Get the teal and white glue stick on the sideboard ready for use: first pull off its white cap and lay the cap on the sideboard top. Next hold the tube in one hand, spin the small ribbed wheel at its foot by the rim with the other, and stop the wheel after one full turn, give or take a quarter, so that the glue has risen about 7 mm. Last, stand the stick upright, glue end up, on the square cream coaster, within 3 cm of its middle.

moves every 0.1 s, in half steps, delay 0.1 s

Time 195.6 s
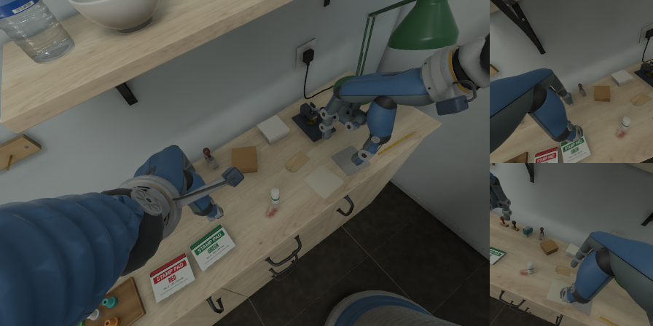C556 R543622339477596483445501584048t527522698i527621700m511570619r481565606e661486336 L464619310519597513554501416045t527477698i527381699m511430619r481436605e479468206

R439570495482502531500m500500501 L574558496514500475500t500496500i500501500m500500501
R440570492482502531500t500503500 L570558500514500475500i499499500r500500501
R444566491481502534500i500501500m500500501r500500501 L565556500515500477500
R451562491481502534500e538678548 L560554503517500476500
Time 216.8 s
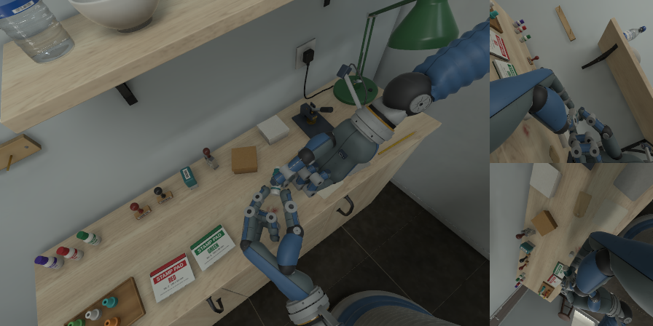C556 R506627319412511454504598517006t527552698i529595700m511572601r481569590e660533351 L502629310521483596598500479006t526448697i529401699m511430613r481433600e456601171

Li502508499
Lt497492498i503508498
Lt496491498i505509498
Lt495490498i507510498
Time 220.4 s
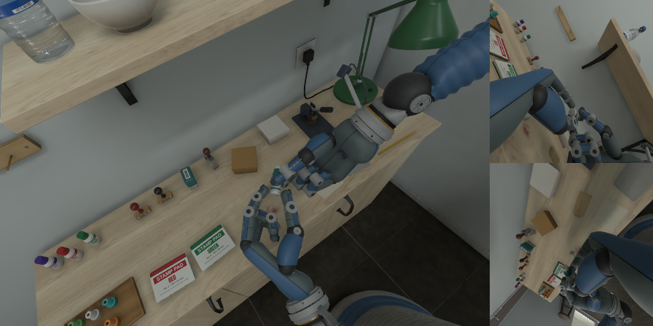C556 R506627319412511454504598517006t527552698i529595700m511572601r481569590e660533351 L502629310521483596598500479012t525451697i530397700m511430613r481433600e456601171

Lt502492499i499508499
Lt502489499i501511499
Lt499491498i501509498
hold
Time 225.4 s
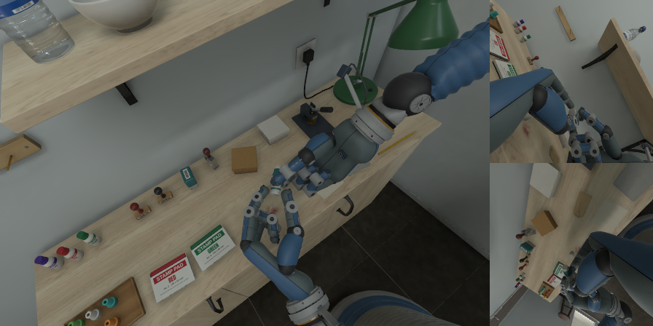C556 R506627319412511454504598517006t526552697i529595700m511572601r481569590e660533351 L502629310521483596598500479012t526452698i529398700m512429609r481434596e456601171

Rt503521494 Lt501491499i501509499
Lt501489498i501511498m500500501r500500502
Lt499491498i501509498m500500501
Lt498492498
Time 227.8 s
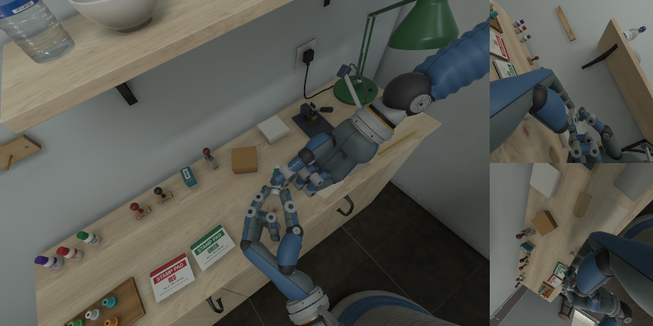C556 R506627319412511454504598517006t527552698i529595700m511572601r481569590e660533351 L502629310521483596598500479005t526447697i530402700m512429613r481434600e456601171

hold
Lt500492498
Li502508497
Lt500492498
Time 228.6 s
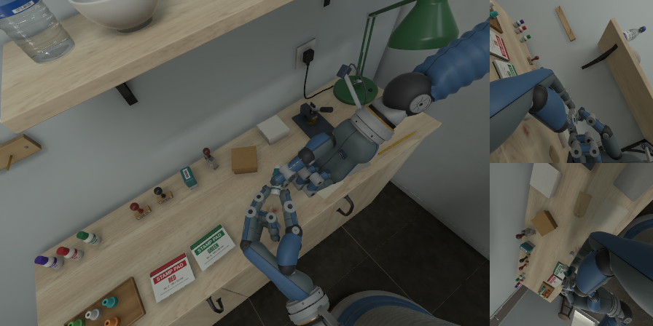C556 R506627319412512454504598517006t527552698i529595700m511572601r481569590e660533351 L502629309521483596598500479004t523447698i531403700m512429613r481434600e456601171

Lt501502500i501497500
Lt500505500i501495500
Lt500504500i500496500
Lt501503500i499497500
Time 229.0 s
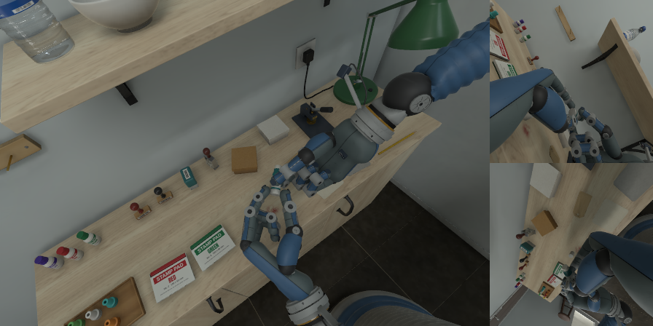C556 R506627319412512454504598517006t527552698i529595700m511572601r481569590e660533351 L502629309521483596598500479008t523449698i532400700m512429613r481434600e456601171

Lt503501500i498499500
Li498500500
Lt499500500i500501500
Lt500501500i498500500m499500505r500501504
Lt501501500m499500507r500502507
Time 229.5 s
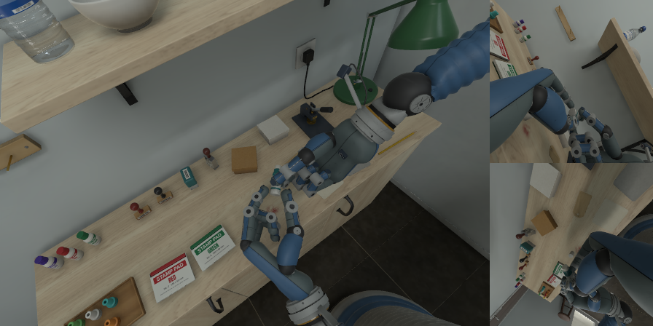C556 R506627319412511454504598517006t527552698i529595700m511572601r481569590e660533351 L502629310521483596598500479011t525451698i530398700m512429613r481434600e456601171

Lt502503500i498497500m499501505
L502498495t501511500i498489500m500500502r500500503
L500500487t501516500i498485500m500500501
R504496500 L494502471t500513500
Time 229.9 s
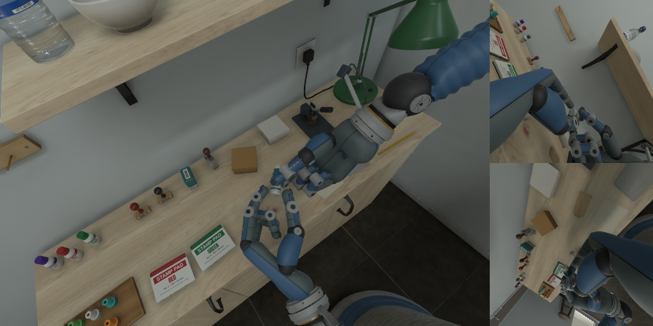C556 R506627319412511454504598517006t527552698i529595700m511572601r481569590e660533351 L502629310521483596598500479017t526455698i528394700m511430619r481436607e456601171

R507496501503500501500 L488502454
R514496506511496504500 L476502440e487484448
R522496509522490504500 L466500430
R531498518532484506500 L451498426
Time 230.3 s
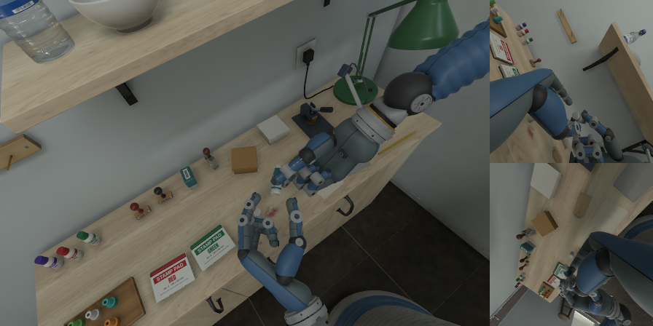C556 R507627319412512454503598518006t527552698i529595700m511572601r481569590e661533351 L500629304521483596598500479036t526468698i527382700m511430620r481435607e455599166

R540498522539482507500e499452494 L443494428
R547502526541480506500e498444492 L441490438
R552502527539482507500e497442490 L445488449
R555504528538482505500e529480499 L450488458
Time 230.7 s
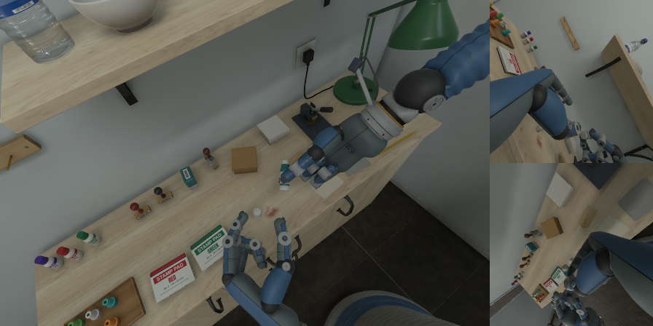C556 R513627323416518449497593538006t527552698i529595700m511572601r481569590e661524350 L491629292521483596598500479036t526468698i527382700m511430620r481435607e452593154

R563510531541482506500e563526509 L455488464
R570516536544482507500e590556513 L461488473
R573522537545480509500e588560509 L472490480
R570526536543480510500 L482492487
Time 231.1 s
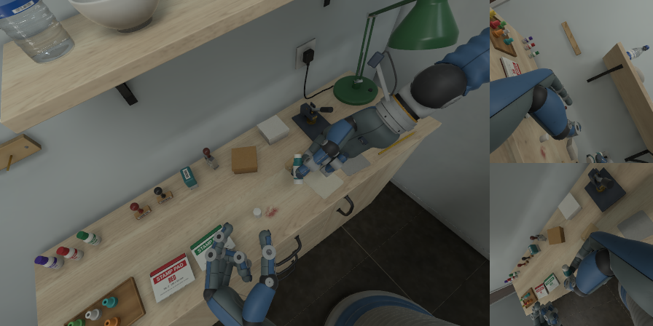C556 R524630329422529445488579560006t527552698i529595700m511572601r481569590e675527351 L482628285521483596598500479036t526468698i527382700m511430620r481435607e449586145

R566532534543480510500
R564538533543480510500
R561548532543480510500
R555554528544480511500 L502496499
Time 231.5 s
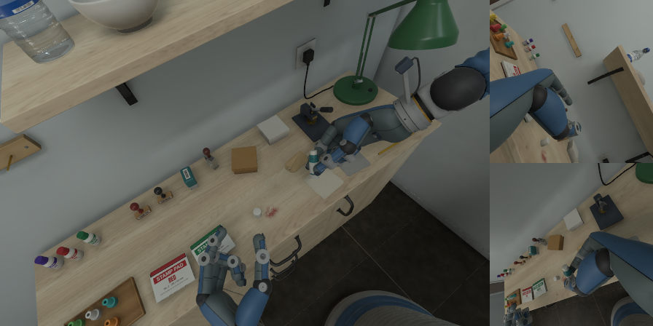C556 R535636335427540445476560576006t527552698i529595700m511572601r481569590e689538351 L480627284521483596598500479036t526468698i527382700m511430620r481435607e449585144

R548562523543480510500
R539564519546480510500
R530564514545480509500
R522562509546482510500
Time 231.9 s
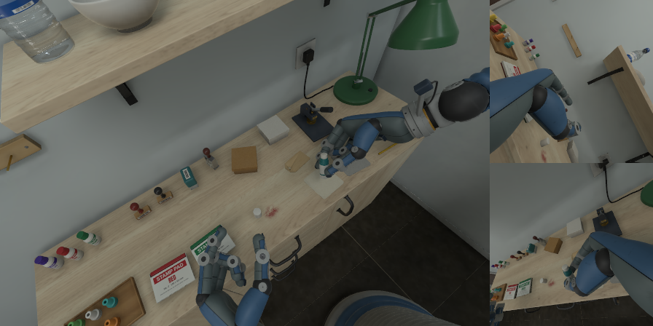C556 R541645339431549447464541584006t527552698i529595700m511572601r481569590e696548349 L480627284521483596598500479036t526468698i527382700m511430620r481435607e449585144

R513554504544482511500
R509546500543482510500
R505536497540484509500
R504528498533486508500
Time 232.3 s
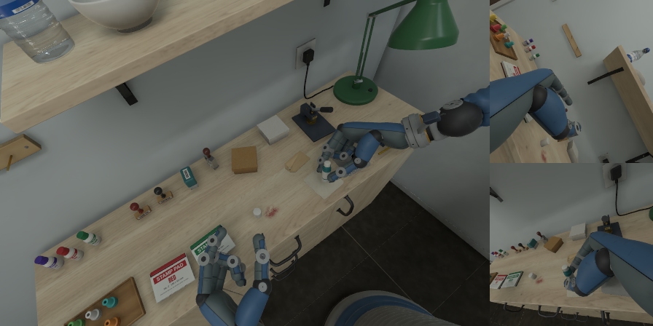C556 R544656340435559452452517586006t527552698i529595700m511572601r481569590e702563346 L480627284521483596598500479036t526468698i527382700m511430620r481435607e449585144

R503520496523490506500
R501514497514494506500
R503512496
R503512496
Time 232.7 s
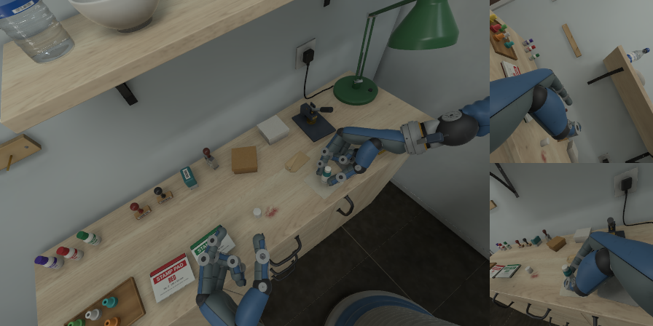C556 R545660341436565458446501584006t527552698i529595700m511572601r481569590e704571344 L480627284521483596598500479036t526468698i527382700m511430620r481435607e449585144

R502510499
R502508499498502501500
hold
hold
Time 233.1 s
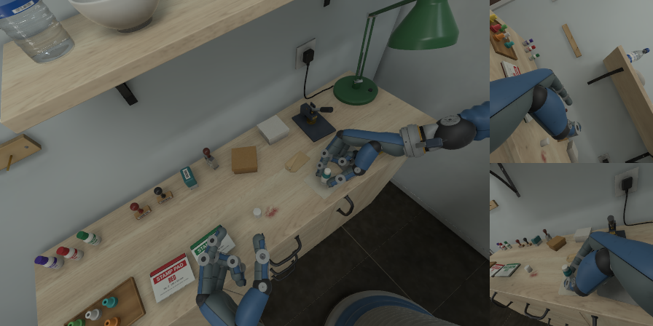C556 R545662341436564458445500584006t527552698i529595700m511572601r481569590e704574342 L480627284521483596598500479036t526468698i527382700m511430620r481435607e449585144

Rt501520494i503482494
Rt500509498i501492498
Rt500499500i500501500
Rt500498500i500502500
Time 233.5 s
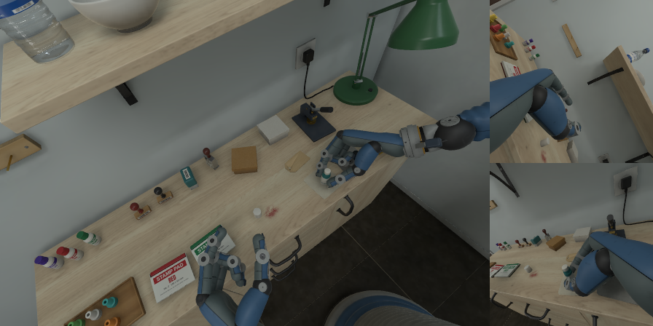C556 R545663341435564458446500584007t527551698i529595700m511572601r481569590e705574342 L480627284521483596598500479036t526468698i527382700m511430620r481435607e449585144

Rt500497500i500503500
Rt500497500i499503500
Rt500493500i499509500m500500503r500498505
Rt500496500m500498510r500498508
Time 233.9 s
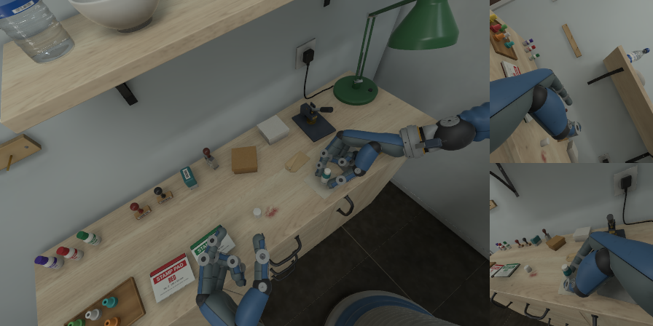C556 R545663341436564458446500584011t527548698i529598700m511572601r481569590e705574342 L480627284521483596598500479036t526468698i527382700m511430620r481435607e449585144

Rm500499507r500499510
Rm500499511r500499509
Rt500499500m499500509r500498508
R508494503t500491500i499509500r500498506
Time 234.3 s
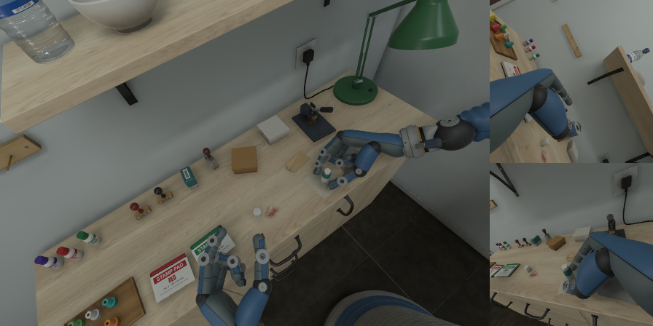C556 R545663341435564458446500584019t527544698i528607700m511571610r481567600e705574342 L480627284521483596598500479036t526468698i527382700m511430620r481435607e449585144

R515490508t500485500i498514499
R534482514m500500502
R555470519i499507500
R576456517m500500502
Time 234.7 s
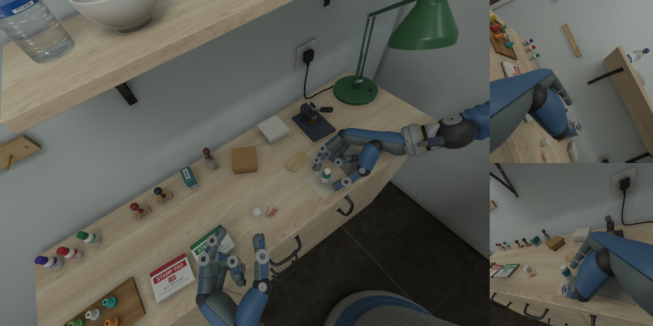C556 R547661342435564458446500584039t527530698i527620699m511570618r481565606e708572342 L480627284521483596598500479036t526468698i527382700m511430620r481435607e449585144

R593440511m500500501
R597428491
R596422473e590434470
R584424457
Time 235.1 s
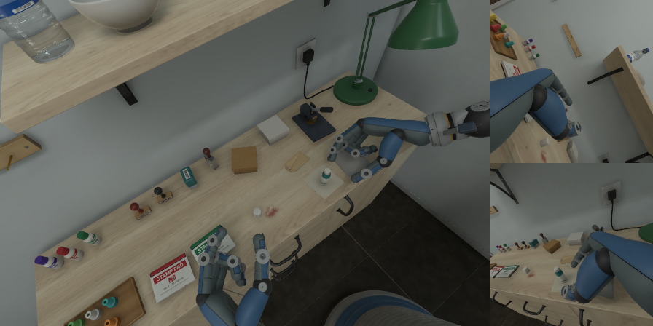C556 R560654344435564459447500585041t527529698i527622700m511570620r481565606e719565339 L481627284521483596598500479036t526468698i527382700m511430620r481435607e449585144

R571432450
R552444456
R534460465
R518476478
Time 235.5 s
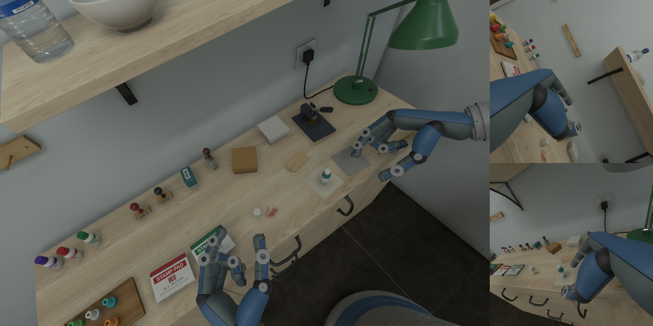C556 R572642337435564460447499585041t527529698i527622700m511570620r481565606e733556333 L481627284521483596598500479036t526468698i527382700m511430620r481435607e449585144

hold
hold
hold
R501498497500498500500
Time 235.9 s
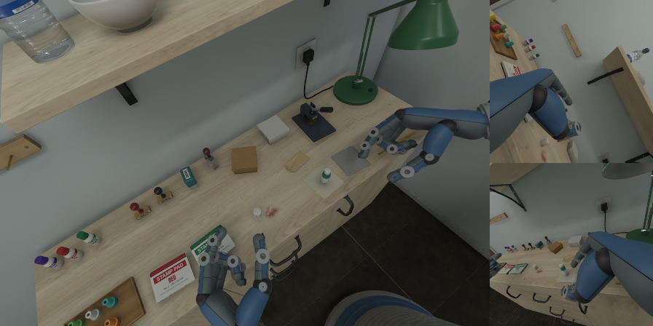C556 R574640335435564459447500585041t527529698i527622700m511570620r481565606e735553332 L481627284521483596598500479036t526468698i527382700m511430620r481435607e449585145

hold
hold
hold
hold
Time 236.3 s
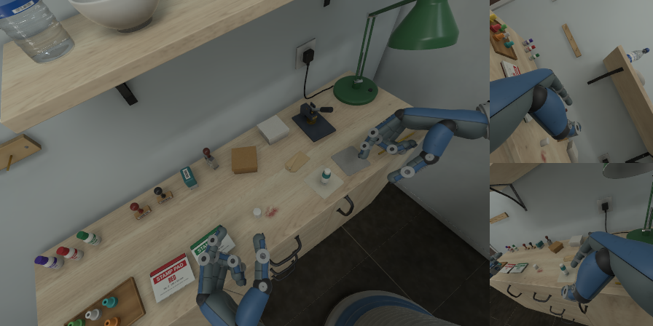C556 R575640335436564458446500584041t527529698i527622700m511570620r481565606e735553332 L481627284521483596598500479036t526468698i527382700m511430620r481435607e449585145

hold
hold
hold
hold
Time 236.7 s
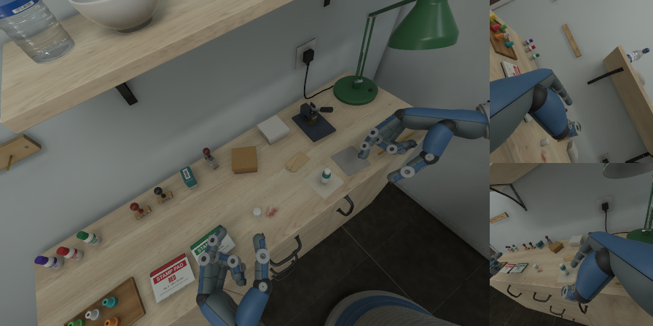C556 R574640335436564458446500584041t527529698i527622700m511570620r481565606e735553332 L481627284521483596598500479036t526468698i527382700m511430620r481435607e449585145

done
